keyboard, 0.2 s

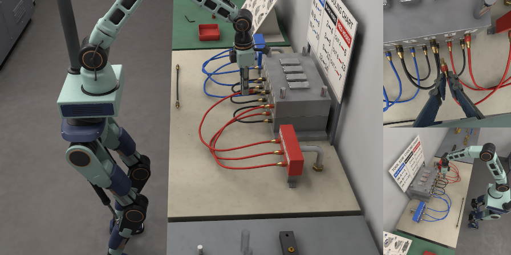R 176 934 1438, 7 100 0, 13 -1 -99, 9. Base. Camera 1095, -2 61 79, 100 3 0

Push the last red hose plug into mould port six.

> d22 f14 s8 e5 x9
